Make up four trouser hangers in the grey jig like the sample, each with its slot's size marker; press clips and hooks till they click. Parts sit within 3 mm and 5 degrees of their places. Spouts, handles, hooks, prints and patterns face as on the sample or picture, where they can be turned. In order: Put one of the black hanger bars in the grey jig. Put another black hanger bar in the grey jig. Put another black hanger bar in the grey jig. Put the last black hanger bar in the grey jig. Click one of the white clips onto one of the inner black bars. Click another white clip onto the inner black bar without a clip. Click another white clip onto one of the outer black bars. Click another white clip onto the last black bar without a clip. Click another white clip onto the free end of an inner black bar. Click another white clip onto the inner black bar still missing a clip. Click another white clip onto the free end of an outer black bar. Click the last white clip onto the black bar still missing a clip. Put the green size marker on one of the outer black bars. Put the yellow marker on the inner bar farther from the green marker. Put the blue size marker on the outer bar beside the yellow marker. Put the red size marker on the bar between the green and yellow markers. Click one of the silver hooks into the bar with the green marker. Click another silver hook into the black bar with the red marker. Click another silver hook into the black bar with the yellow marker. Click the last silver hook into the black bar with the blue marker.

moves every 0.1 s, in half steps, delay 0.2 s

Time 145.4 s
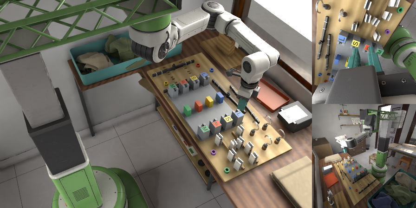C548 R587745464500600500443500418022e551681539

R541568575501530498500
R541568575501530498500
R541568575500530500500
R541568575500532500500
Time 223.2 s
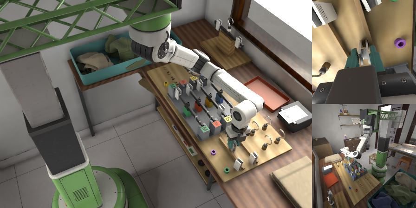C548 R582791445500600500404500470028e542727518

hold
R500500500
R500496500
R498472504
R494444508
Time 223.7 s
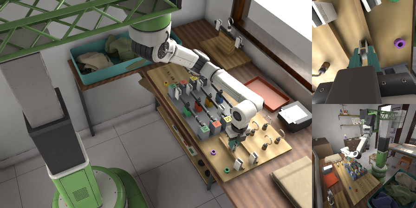C548 R582791445500600500405500469018e541727518

R481430531500498500500
R468432553500494500500
R460438569500492500500
R455446574501492503500e451472565
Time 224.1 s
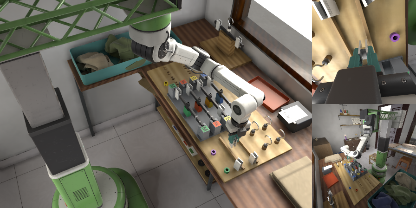C548 R579780450500600500405500468018e539723525

R453462579501492503500e437472567
R448476584501490503500e421476566
R447488588500490500500e408478562
R448496586500490500500
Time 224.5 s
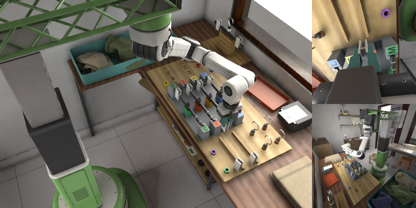C548 R570770465500600500407500463018e526718538

R456500572500492500500
R467502555
R482500529502498501500
R493500510
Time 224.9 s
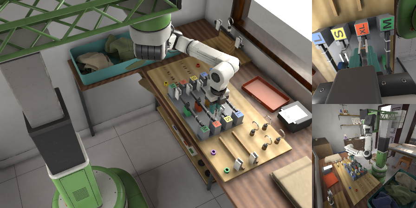C548 R560769482501600499410500457018e507713548

hold
hold
hold
R502506501497498501500
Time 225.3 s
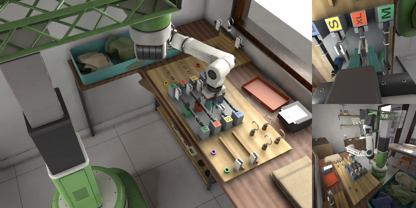C548 R558769484500600500410500456018e506713548

R502514501
R500520500
R501522498
R500530500
R500538500
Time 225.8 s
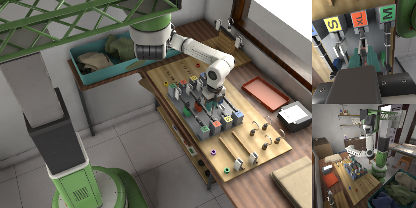C548 R559773484500600499410499456018e505714548

R498538499
R500530500
R500522500
R500518500
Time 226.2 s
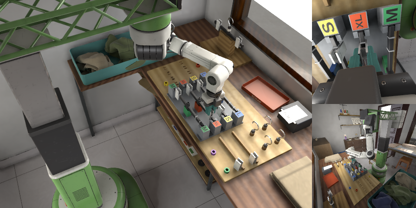C548 R559780484500600499410499456018e504717546

R500518500
R500524500
R500524500
hold
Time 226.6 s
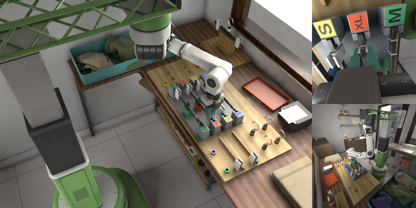C548 R559782484500600500410500456018e504717546

hold
R500512500
R500504500498500499510
R500502500
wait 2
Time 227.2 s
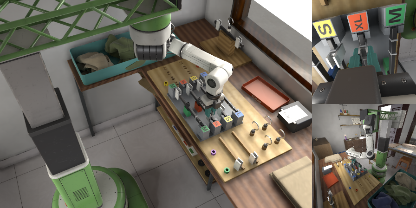C548 R559782484500600500410500456018e504717546

hold
hold
R498492499
R501468498
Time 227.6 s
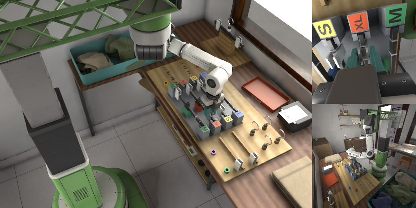C548 R559782484500600499410500456028e503717546

R503444495
R511438472500498500500
R522448446500494500506
R531476422500492500500
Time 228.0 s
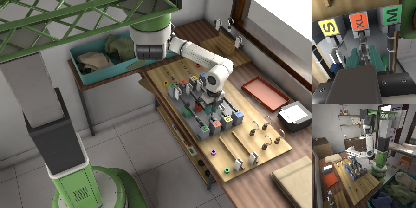C548 R559774483500600499411500455028e507715547

R534504410500492500500
R535520404500490500500
R538520403500490500500e594516434
R538520403500490500500e594506434
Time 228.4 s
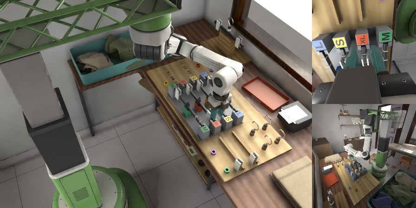C548 R566771467500600499413499451034e524723535

R538520403500490500500
R538520403500490500500
R537518405501490498500
R537520405501490498500
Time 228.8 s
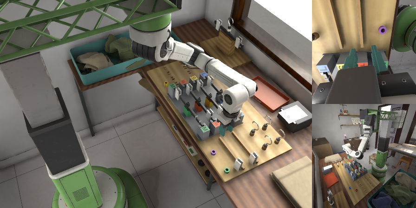C548 R573775447499600499417499444034e541726520

R536520406498490499500
R532516420498492499500
R524512441499494497500
R516506468
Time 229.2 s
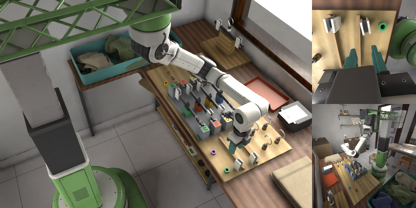C548 R581779427499600500421499438034e551729502

hold
hold
R500498500500500500500
hold
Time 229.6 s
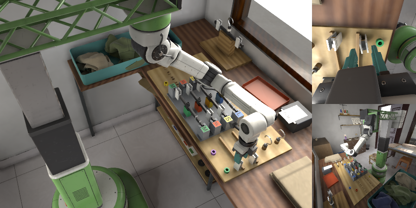C548 R584781421500600500422500437034e553729498

hold
R500522500500500500494e497502501
R500544500e491508500
R499550502
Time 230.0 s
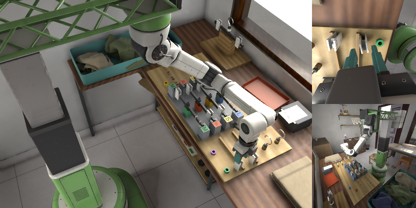C548 R584781421500600500422500437034e553729498

R500542500
R500526500
hold
hold
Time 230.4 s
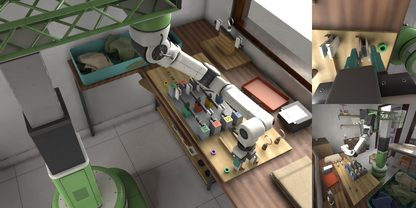C548 R584790421500600500422500437028e550731497

R498498499500500500472
hold
R500500500
hold
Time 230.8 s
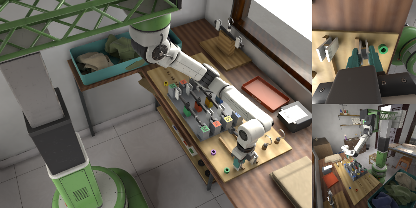C548 R583791421500600500422500437019e550731497

R500494500
R500470500
R496444505
R481434526500504500500
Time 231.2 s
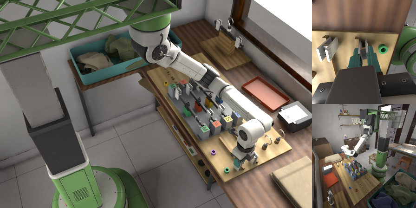C548 R583790421500600500422500437018e551731498

R464442552500506500500
R450458571500508500500e468490571
R444472580502510501500e470474585
R439478584501510503500e471460593
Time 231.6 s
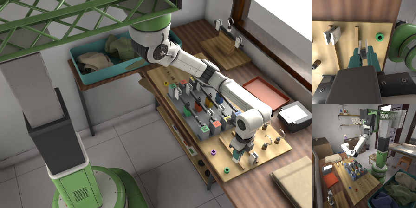C548 R579778428501600499421500439018e548728508

R439480586501510503500e458464591
R439480586501510503500e443472586
R440480584500510500500e434472581
R440482584500510500500e430466582
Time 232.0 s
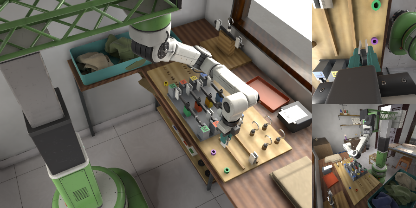C548 R566773445500600499417500445018e539721526

R439486586502510501500e424460579
R439490586501510503500
R440494582499510502500
R450498571500508500500
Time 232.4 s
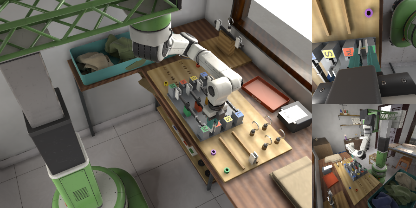C548 R554770463501600500413500451018e523713543

R461500552502506501500
R479500530
hold
hold
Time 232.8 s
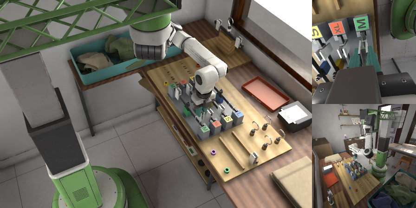C548 R544769476500600500410500456018e509706552

R501500498
hold
hold
R501506498498500499500
R501514498
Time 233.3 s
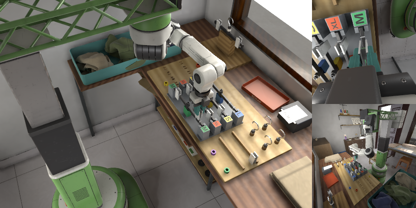C548 R544769477500600500410500456018e509706552

R500520500
R500524500
R500532500
R500538500
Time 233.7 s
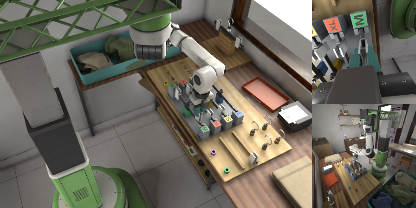C548 R544773477500600499410500456018e508707551

R500536500
R498530499
R500524500
R500518500
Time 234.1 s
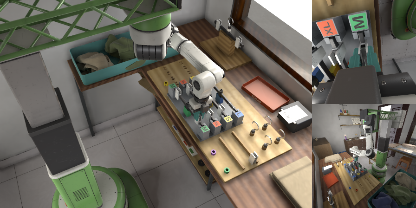C548 R544781477500600499410500456018e507709550

R500518500
R500524500
R500526500
hold
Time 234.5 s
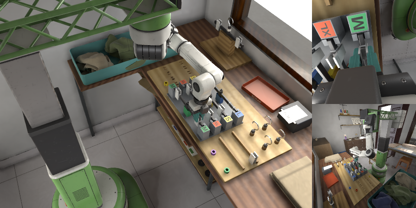C548 R544782477500600500410500456018e507710550

hold
R500512500
R500504500497500501510
R500502500
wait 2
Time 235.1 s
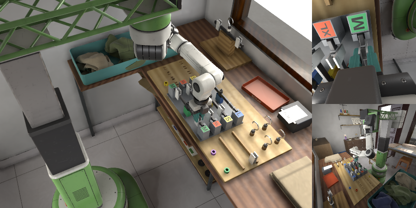C548 R544782477500600500410500456018e507710550

hold
R500500500
R500492500
R500464500
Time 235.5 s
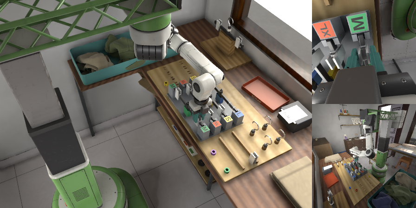C548 R544782477500600499410499456028e507710550

R504436495
R524432478
R549450459500502500506
R571480441
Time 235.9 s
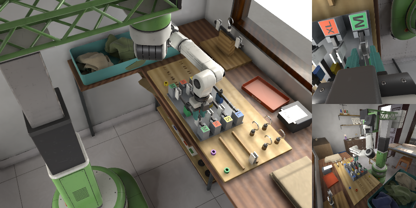C548 R545773476500600499410500456028e511707551

R583506429
R587520424500502500500
R587522426
R587522426501502498500
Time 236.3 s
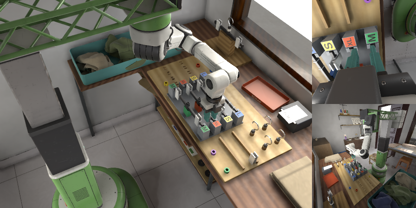C548 R560770464500600499410499457034e531714539

R587522426
R589520425501502498500
R588520427
R588522427499502497500
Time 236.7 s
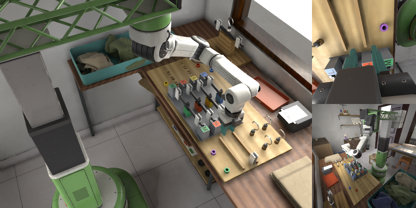C548 R578775448499600500409499458034e547717522

R586522428499502497500e561492419
R576518439
R561512452
R535506474
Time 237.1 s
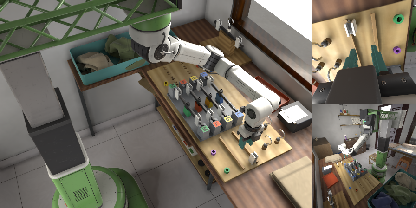C548 R596779433499600500409499459034e560716506

R513502491
hold
hold
R499522502500502500494
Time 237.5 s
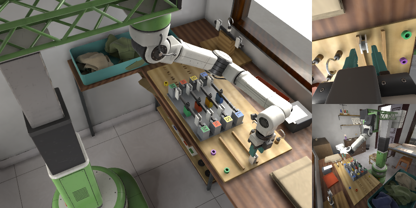C548 R602781428500600500409500459034e563716501

R499544502
R500552500
R500542500
R500524500
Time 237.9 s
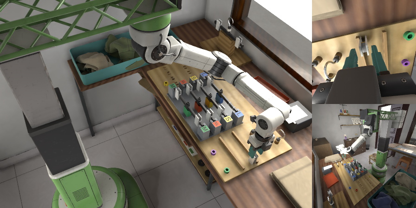C548 R602786429500600500408500460031e561719500

hold
hold
R500500500500500500472
hold
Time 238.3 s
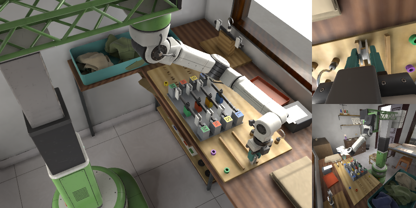C548 R602791429500600500408500460028e560720499

hold
hold
R500494500
R500468500
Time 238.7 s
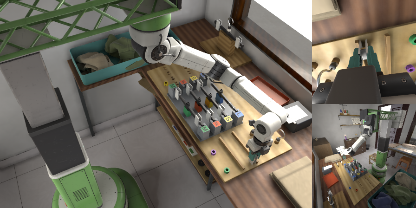C548 R602791429500600500408500460018e560720499

R499442506e511474519
R492434534e502472543
R488444567500498500500e483478567
R481460591e465486581
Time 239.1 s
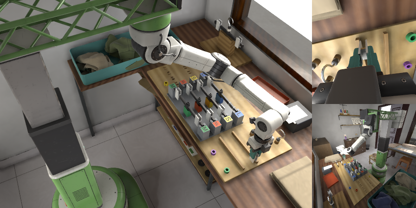C548 R601783430500600499408500460018e561716504

R478472601
R479480603
R481480604502498501500
R479480603
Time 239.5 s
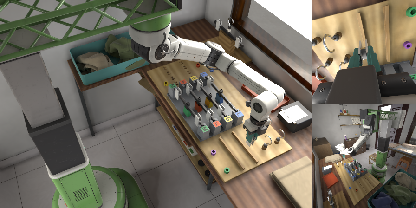C548 R598775449501600499409500459018e552713521

R479480603e439478571
R479480603500498500500e437476567
R479482603e434476564
R478488605499498502500e431480556
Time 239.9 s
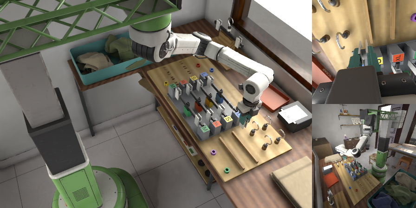C548 R593771470501600500409501458018e539710536

R479494603e432480549
R482498587500498500500
R488500565
R493500537
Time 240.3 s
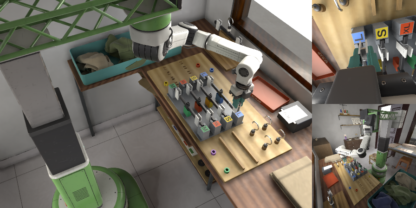C548 R589769492500600499410500457018e525706547

hold
hold
hold
hold
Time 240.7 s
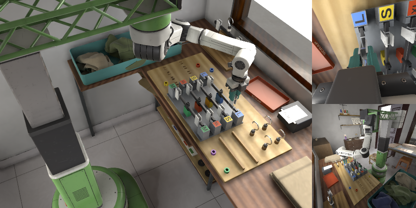C548 R588769498500600499410500456018e522705548

hold
R499500497
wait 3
R500506500
R500512500
R500518500
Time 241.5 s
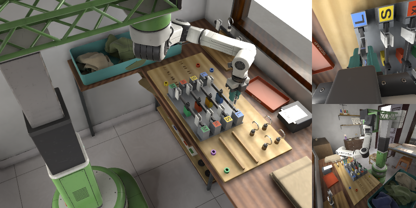C548 R588770498500600500410500456018e522705548

R502522501
R502532501
R500540500
R498538499
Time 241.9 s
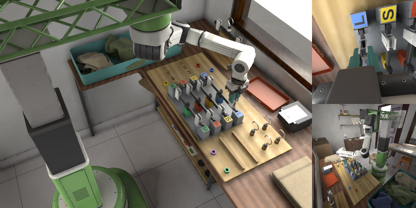C548 R588775498500600499410500456018e521708547

R500530500
R500522500
R500518500
R500518500
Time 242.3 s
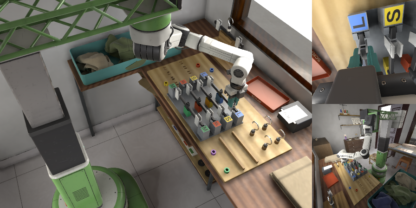C548 R588782498500600499410500456018e521711545

R500524500
R500524500
R500524500
hold
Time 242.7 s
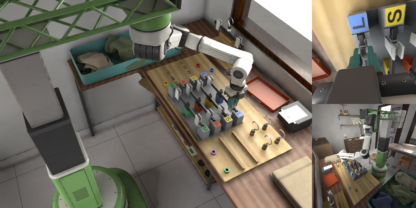C548 R588782498500600500410500456018e521711545

hold
R500512500
R500502500497500501510
R500500500
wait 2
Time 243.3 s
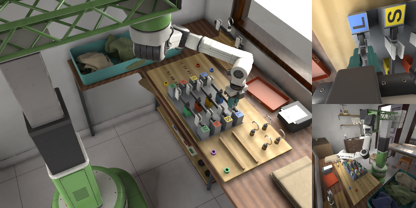C548 R588782498500600499410499456018e521711545

hold
hold
R498494499
R498466499
